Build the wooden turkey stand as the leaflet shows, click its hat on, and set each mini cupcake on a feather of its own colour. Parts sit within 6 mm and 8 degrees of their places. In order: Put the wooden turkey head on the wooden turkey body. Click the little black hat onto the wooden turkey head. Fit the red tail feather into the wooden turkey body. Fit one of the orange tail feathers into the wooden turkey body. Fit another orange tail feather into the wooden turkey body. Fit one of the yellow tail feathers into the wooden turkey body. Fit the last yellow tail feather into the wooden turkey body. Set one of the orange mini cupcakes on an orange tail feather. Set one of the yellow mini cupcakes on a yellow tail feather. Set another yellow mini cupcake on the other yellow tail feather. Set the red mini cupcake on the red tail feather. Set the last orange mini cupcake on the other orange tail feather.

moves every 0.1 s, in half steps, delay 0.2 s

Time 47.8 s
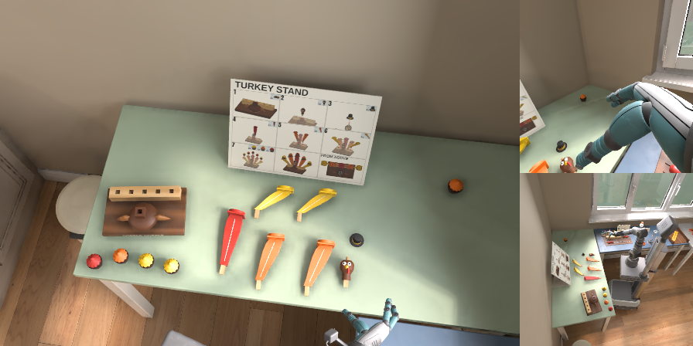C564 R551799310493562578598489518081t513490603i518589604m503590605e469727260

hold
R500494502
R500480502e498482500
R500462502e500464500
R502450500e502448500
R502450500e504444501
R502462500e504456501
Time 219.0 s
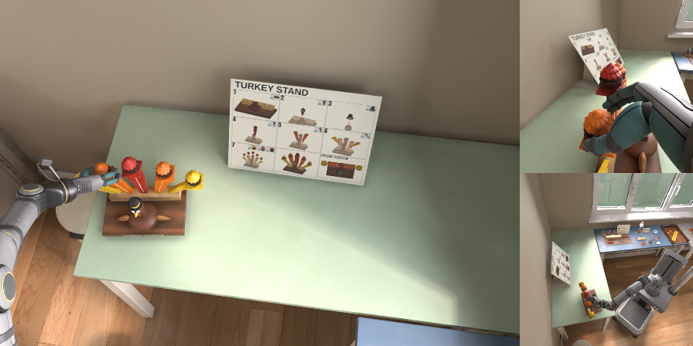C564 R384820407507568573599501490053t513506605i517572605m503572606e363747309

R494440442
R494424426t500497500i500503500m500502500
R492414412t500492500i500508500m500508500
R492412408t500487500i500513500m500513500
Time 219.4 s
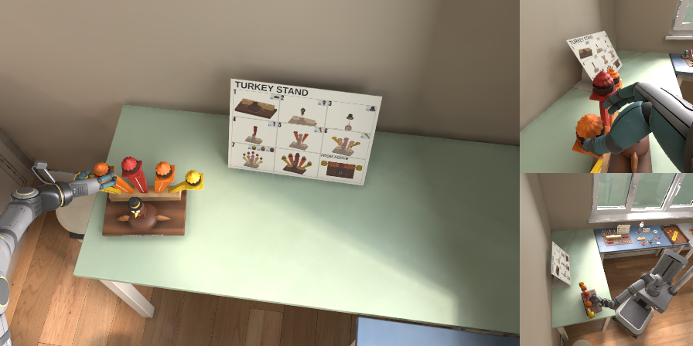C564 R383811398507568573599501490056t513505605i517573605m503573606e363738302

R492418412t500486498i500513499m500515499
R494430426t500490498i500510498
R495454450i500505499
Rm500502500
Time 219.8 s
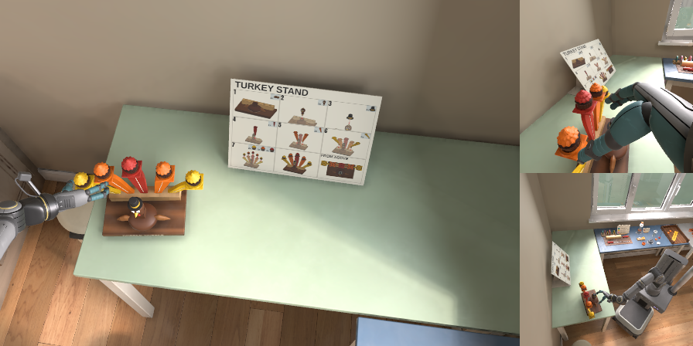C564 R382799386507568573599501490081t513491604i518587605m503588605e364726288

hold
R500498500500500500500
hold
hold
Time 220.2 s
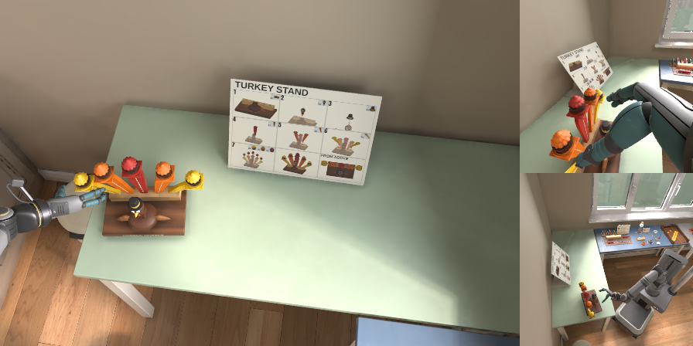C564 R381796382507568573599501490081t513490603i518590604m503590605e365724284

hold
hold
hold
hold
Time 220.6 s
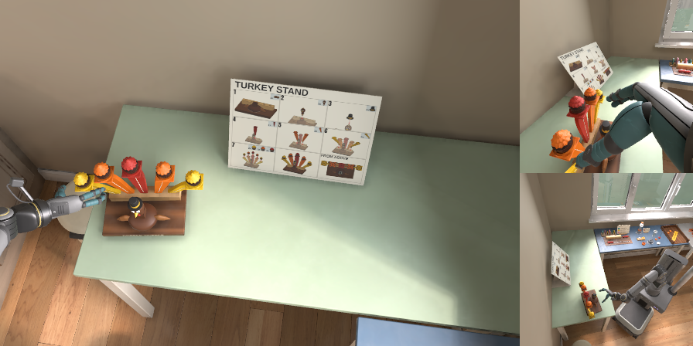C564 R381796382507568573599501490081t513490603i518590604m503590605e365724284

hold
hold
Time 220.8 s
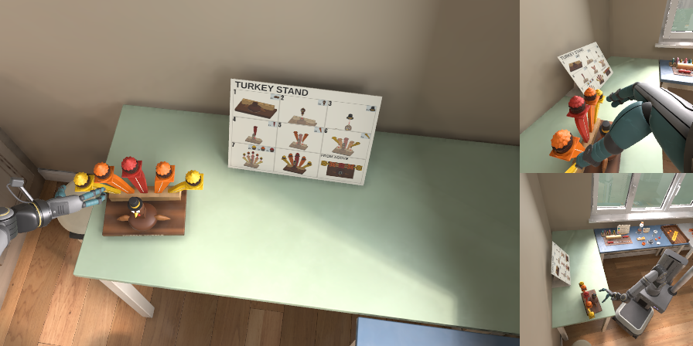C564 R381796382507568573599501490081t513490603i518590604m503590605e365724284

hold
hold
hold
hold
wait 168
done
